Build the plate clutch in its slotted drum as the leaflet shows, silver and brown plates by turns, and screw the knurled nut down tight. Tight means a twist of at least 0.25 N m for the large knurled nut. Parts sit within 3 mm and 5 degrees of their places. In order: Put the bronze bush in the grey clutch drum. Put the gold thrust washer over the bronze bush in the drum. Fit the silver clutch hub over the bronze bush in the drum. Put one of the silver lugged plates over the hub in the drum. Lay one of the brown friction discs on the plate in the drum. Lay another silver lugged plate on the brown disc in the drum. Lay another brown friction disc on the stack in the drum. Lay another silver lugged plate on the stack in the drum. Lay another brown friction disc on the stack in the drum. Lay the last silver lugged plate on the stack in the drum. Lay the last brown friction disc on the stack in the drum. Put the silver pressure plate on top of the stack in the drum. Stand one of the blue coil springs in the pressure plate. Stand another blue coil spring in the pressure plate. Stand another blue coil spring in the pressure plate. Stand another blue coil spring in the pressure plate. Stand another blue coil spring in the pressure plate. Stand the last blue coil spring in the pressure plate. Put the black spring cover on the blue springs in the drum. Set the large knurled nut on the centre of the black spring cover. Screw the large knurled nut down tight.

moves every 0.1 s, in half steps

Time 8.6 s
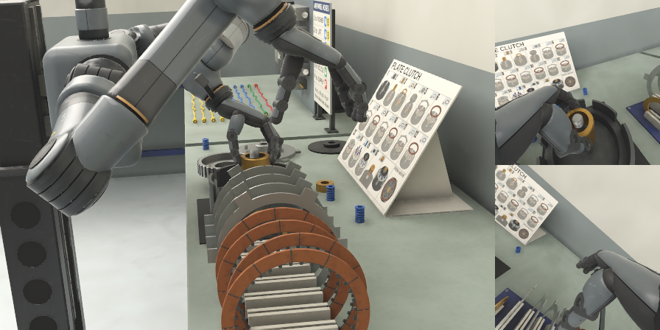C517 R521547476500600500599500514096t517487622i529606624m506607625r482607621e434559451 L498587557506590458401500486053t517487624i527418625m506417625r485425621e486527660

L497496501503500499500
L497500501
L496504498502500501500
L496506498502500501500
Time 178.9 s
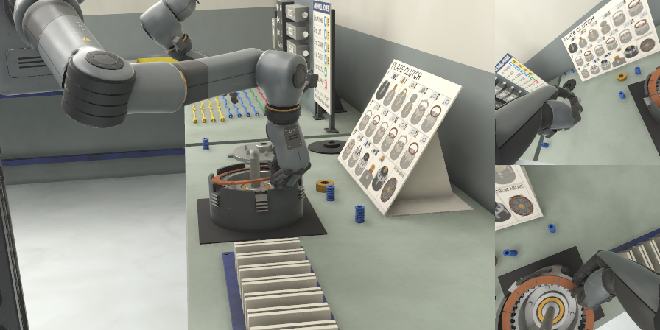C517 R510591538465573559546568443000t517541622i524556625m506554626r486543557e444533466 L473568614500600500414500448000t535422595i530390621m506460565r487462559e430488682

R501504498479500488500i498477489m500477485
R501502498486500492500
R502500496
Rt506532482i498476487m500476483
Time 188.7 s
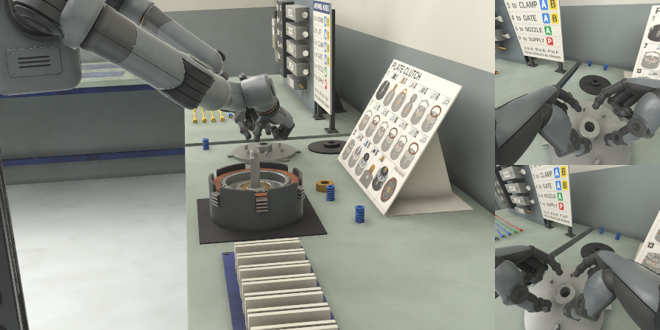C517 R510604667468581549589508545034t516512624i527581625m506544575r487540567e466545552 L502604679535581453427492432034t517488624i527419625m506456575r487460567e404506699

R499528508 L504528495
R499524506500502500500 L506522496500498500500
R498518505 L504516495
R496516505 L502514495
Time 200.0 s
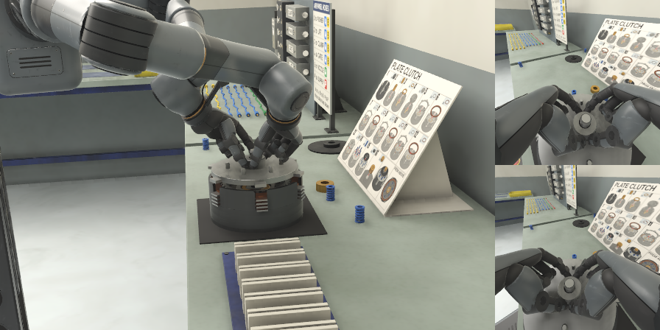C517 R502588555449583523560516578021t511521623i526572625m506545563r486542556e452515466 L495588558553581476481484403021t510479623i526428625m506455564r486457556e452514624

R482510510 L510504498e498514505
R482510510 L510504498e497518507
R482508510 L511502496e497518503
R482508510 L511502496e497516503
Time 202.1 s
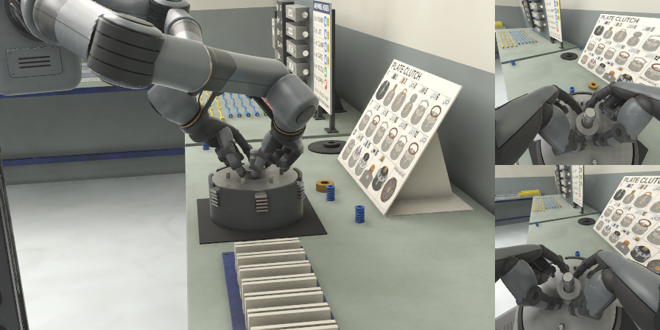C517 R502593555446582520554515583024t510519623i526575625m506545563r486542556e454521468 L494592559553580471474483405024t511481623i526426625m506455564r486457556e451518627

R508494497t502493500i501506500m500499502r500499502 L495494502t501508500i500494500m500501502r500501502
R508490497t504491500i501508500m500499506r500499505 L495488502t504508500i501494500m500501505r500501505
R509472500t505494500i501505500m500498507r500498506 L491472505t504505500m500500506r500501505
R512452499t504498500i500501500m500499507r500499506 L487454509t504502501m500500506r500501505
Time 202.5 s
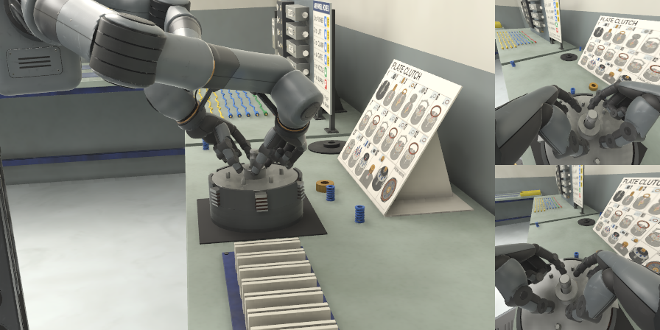C517 R504590554446582519553515583035t514511623i527582625m506544569r487541561e455520468 L492589559553580471473483405034t514489623i527420625m506456568r487458561e451517629

R513448499m500500505r500499505 L486448511t503500501m500500505r500501505
R512454499m500501504 L489454510m500500504r500501504
R507472499r500500502 L493474506r500501503
hold
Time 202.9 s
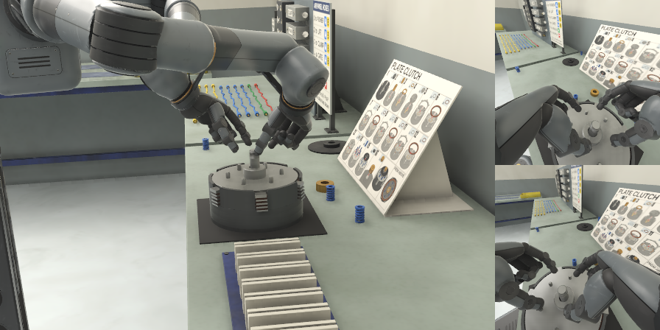C517 R506581554446582519553515583035t516511623i527581625m506544574r487540566e455516468 L490580561553580471473483405035t517489624i527419625m506456574r487460566e452512633

Lm500500501
hold
R500500500t501500500
Rt501498501i500504501m500500505
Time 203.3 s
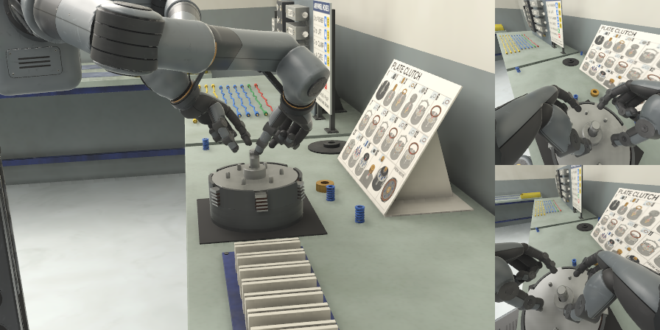C517 R507581554446582519553515583035t516511623i527581625m506544575r487540566e455516468 L490580561553580471473483405035t517489624i527419625m506456575r487460567e452512632

Rt500491501i501512501m500505522
Rt500483500i502518500m500529543
Rt500480498i502516498m500552541
Ri501512497m500554524
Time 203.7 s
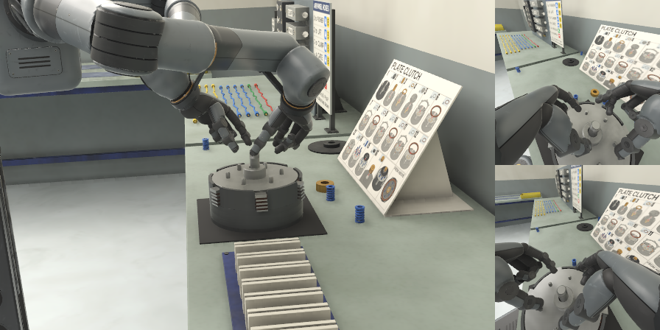C517 R507581554446582519553515583084t516491623i529601625m506583623r487540566e455516468 L490580561553580471474483405035t517489624i527419625m506456575r487460567e452512632

Rm500533505
Rm500515499
Rm500506499
Rm500503500
hold
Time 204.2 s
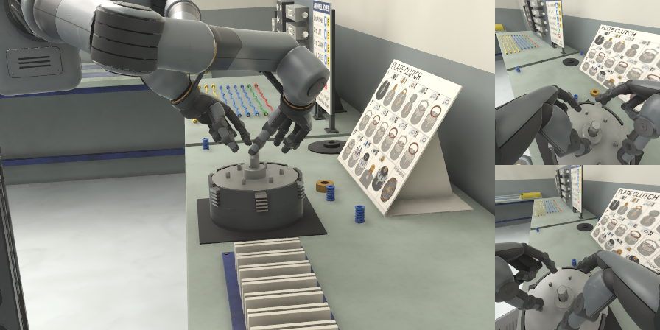C517 R507581554446582519553515583096t516488622i529605624m506607624r487540566e455516468 L490580561553580471473483405035t517489624i527419625m506456575r487460567e452512632

hold
R518482508499498493500t500502501i500497501m500496500 L496474514505508502500
R539470520496496485500t500507502i499492501m500491500 L493450530511518505500e502462540
R560484532494494475500t500511501i499489500m500487500 L489442548516526509500e498452563
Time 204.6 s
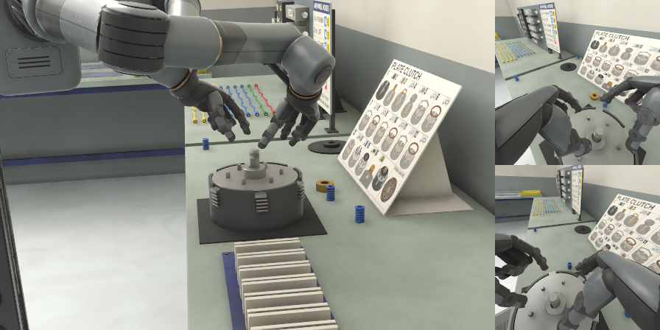C517 R513577556452586517553513584091t516491623i528597626m506600624r487540566e457516469 L489573565548583471465488407035t517489624i527419625m506456575r487460567e453507637

R576510541493494471500t500513501i499491499m500487500 L486446560517528512500
R581528545492496468500m500488500 L484454565518528513500
R575538547491496465500i499494499m500488500e536526547 L484460565521530512500
R568544555490500463500t500504498i499489500m500488500 L481468562520530514500
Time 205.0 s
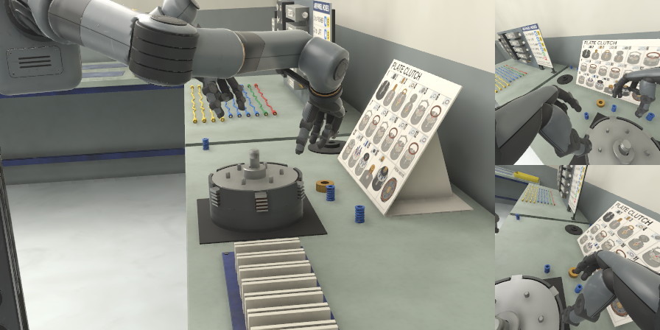C517 R528582565470595511552507585068t517503624i527589625m506586624r487540566e465522479 L485565578536590474448496415035t517489624i527419625m506456575r487460567e450496652

R559548559490502465500t500509499i499488500m500488500 L478474563520528514500
R542564552489504466500t500511500i499488500m500489500 L477480566520526514500
R527578538489506471500t500512500i499490500m500495500 L479486567521526516500
R510570522493504477500t500511500i500495500m500496500 L478494569520526518500
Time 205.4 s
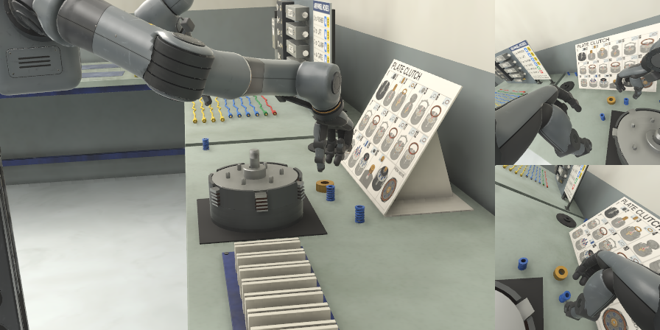C517 R539596575493600503555502584042t517514624i526574625m506573624r487540566e470530489 L480560592521596482432501427035t517489624i527419625m506456575r487460567e443487665

R501552507496502485500t500501500i500499500 L477502571520526518500
R498528499497502492500t501509499i500494499m500493499r500500499 L474512572520526518500
R498510499t500503500i500498500m500499500r500500501 L474520572520524518500
R500502500t500504500i500498500m500499500r500500501 L480532559518520515500
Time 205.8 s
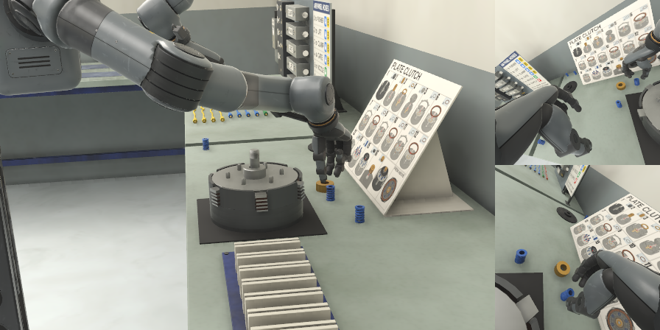C517 R540603576500600500556500583029t517523623i526569624m506568624r487540567e469534491 L474564610504600496418501443035t517489624i527419625m506456575r487460567e433483677

Ri500502500m500503500 L488536541512516512500
Ri500501500m500502500 L495524520
hold
hold
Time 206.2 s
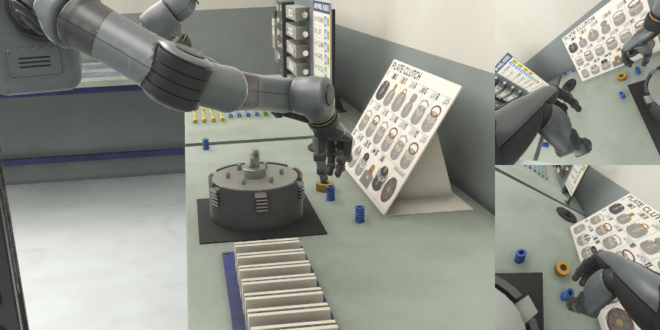C517 R540603576500600500556500583030t517523623i526570624m506570624r487540567e469534491 L473568614500600500415500448035t517489624i527419625m506456575r487460567e430484680

L498500499
hold
hold
R500516500
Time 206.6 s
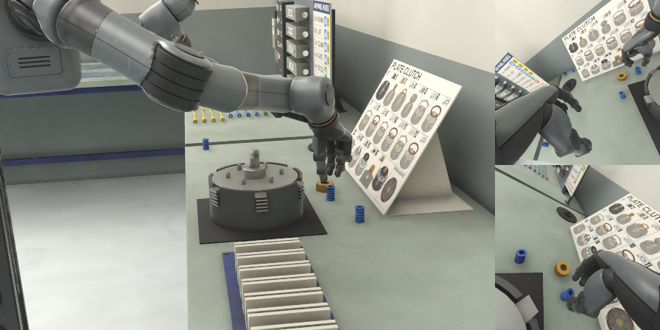C517 R540603576500600500556500583030t517523623i526570624m506571624r487540567e469534491 L473568614500600500415500448035t517489624i527419625m506456575r487460567e430484680

R502532501
R502534501501500498500
R502526501
R500522500
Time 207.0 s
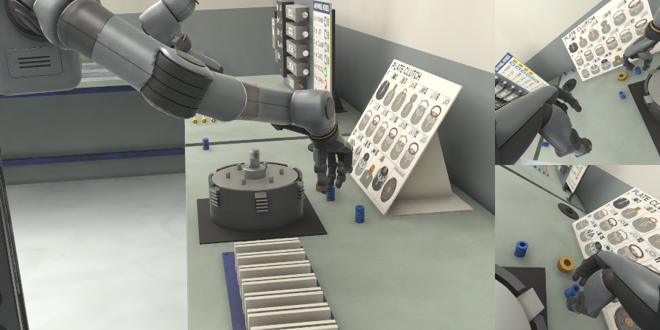C517 R540610576500600500556499583030t517523623i526570624m506571624r487540567e468537493 L473568614500600500415500448035t517489624i527419625m506456575r487460567e430484680

R498520499
R498512499
R500504500
hold
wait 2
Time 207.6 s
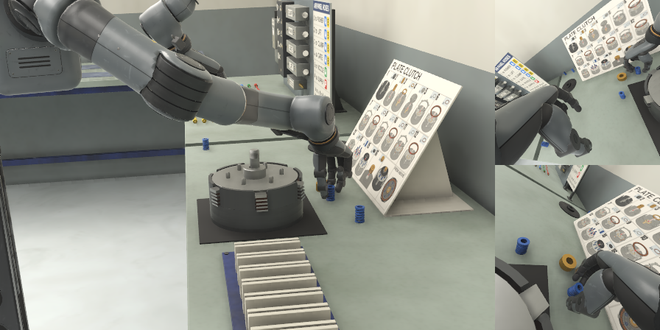C517 R540612576501600500556499583030t517523623i526570624m506571624r487540567e468538494 L473568614500600500415500448035t517489624i527419625m506456575r487460567e430484680

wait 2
Rt500505500i500496500m500496500
hold
Rt500504500i500496500m500496500
Rt500504500i500496500m500496500
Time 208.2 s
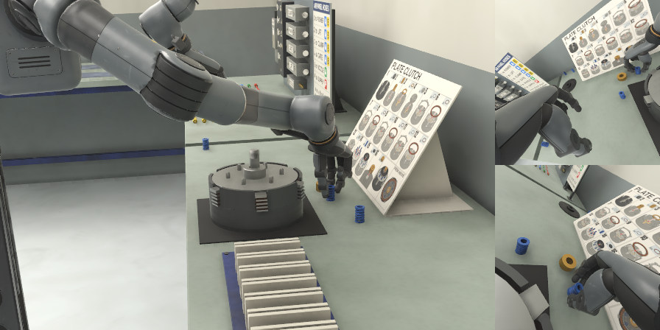C517 R540612576501600500556499583021t517528623i525566624m506566624r487540567e468538494 L473568614500600500415500448035t517489624i527419625m506456575r487460567e430484680

Ri500496500m500496500
Rt500504500i500496500m500496500
Rt500504500i500495500m500496500
Rt500504500i500495500m500496500
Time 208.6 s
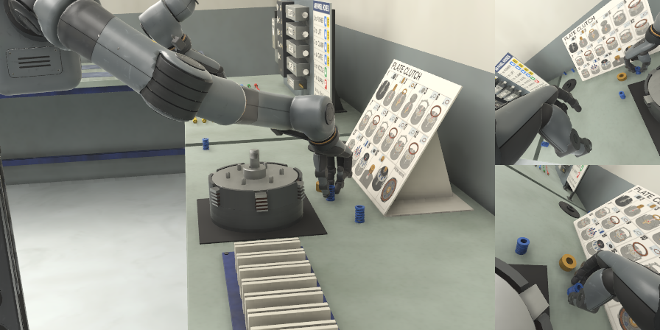C517 R540612576501600500556499583014t517531624i525562625m506562624r487540567e468538494 L473568614500600500415500448035t517489624i527419625m506456575r487460567e430484680

Rt500503499i500499499m500499499
Rt501510497i500497498m500497498r500500498
Rt502517494i500494497m500494497r500500497
Rt502517494i499492498m500492497r500500497
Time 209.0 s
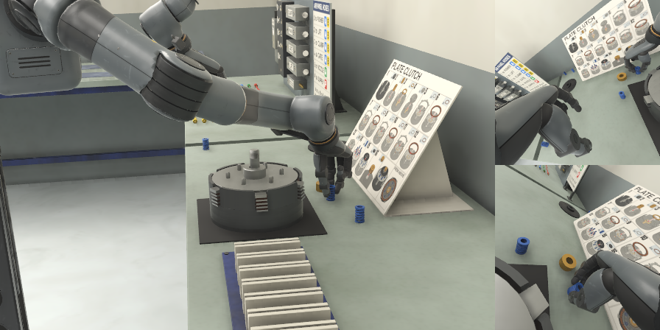C517 R540612576501600500556499583011t517534623i525561624m506562624r487540565e468538494 L473568614500600500415500448035t517489624i527419625m506456575r487460567e430484680

Ri499492498r500500497
Rt501515495m500491497r500500497
Ri499492497r500500497
Rm500491496r500500497
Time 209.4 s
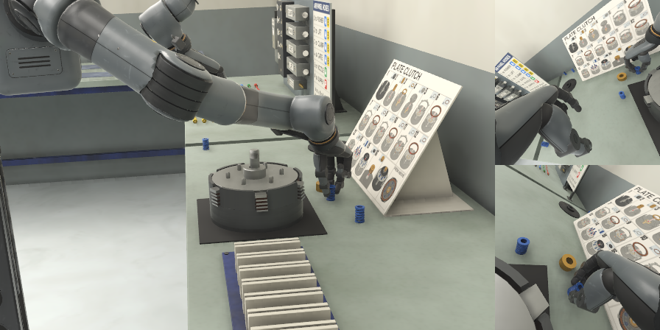C517 R540612576501600500556499583010t517534623i525560624m506562624r487540561e468538494 L473568614500600500415500448035t517489624i527419625m506456575r487460567e430484680

hold
R500488500r500501497
R500468500t501510497i500496499m500494497
R494446495497500501500r500501498
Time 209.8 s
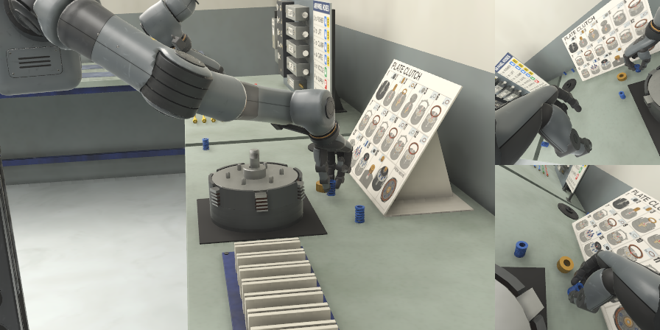C517 R540608576500600500556500583011t517534623i525560624m506562624r487541558e468537493 L473568614500600500415500448035t517489624i527419625m506456575r487460567e430484680

R479432488495498502500r500501499
R467424481489498504500t501511497r500501499e501452463
R457424474483496508500t501513496i500494498m500492497r500501499
R449430468485496509500t501515495i499493498
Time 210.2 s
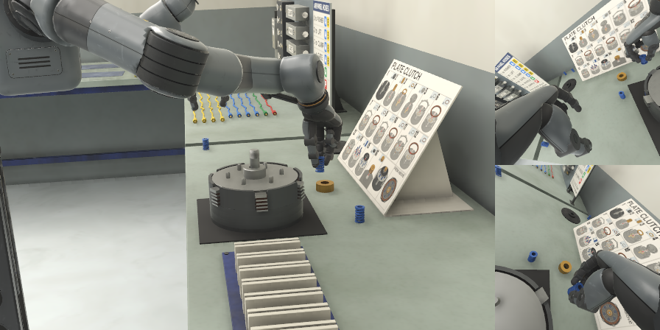C517 R532592571497600491554509584010t517534623i525560624m506562624r486542556e468528485 L473568614500600500415500448035t517489624i527419625m506456575r487460567e430484680

R442442458m500491497
R434456451504500502500t501516495i499492498
R427468447515502496500m500490496
R429484453518504495500
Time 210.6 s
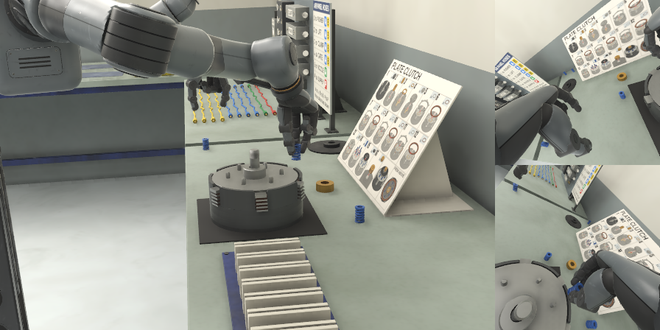C517 R518583561499600496555503584010t517534623i525560624m506562624r486543556e458517471 L473568614500600500415500448035t517489624i527419625m506456575r487460567e430484680

R443502466512502499500
R466510483504500500500
R487508494t501513496i500494498m500492497
Rt501510497i500496498m500493497
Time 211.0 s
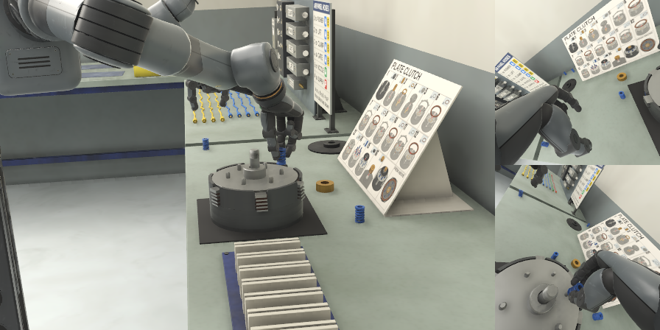C517 R512584557500600500555500583010t517534623i525560624m506562625r486543556e451513464 L473568614500600500415500448035t517489624i527419625m506456575r487460567e430484680

hold
hold
hold
hold
